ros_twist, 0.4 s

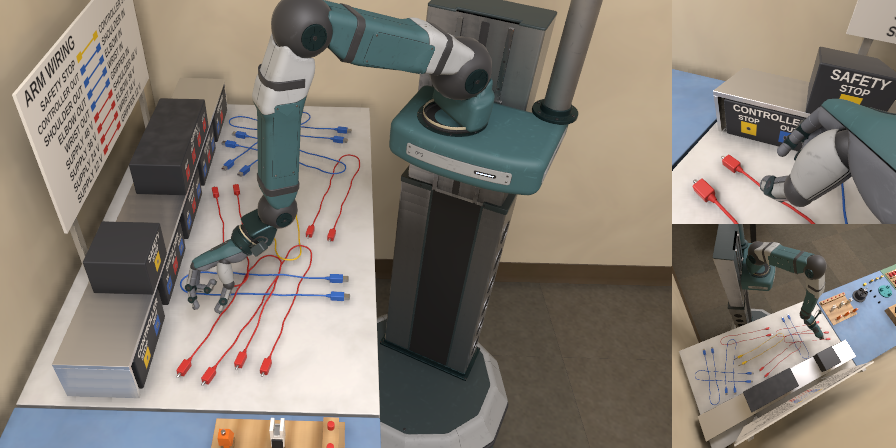R 513 -300 901, 51 14 -85, 33 -94 4, 17, tips 15 24 124, 15 69 125, 6 43 75. Base. Camera 1094 289 1814, -66 -35 -66, -48 88 1

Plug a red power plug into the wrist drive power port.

twist: {linear: {x: 0.042, y: -0.021, z: -0.062}, angular: {x: 0.20, y: -0.33, z: -0.25}}
gripper: {position: 0.017}
thumb: {thumb_x: 0.000, thumb_y: 0.000, thumb_z: 0.000}
index: {index_x: 0.000, index_y: 0.000, index_z: 0.000}
middle: {middle_x: 0.000, middle_y: 0.000, middle_z: 0.000}
cmd_vel: {linear: {x: 0.000, y: 0.000}, angular: {z: 0.000}}
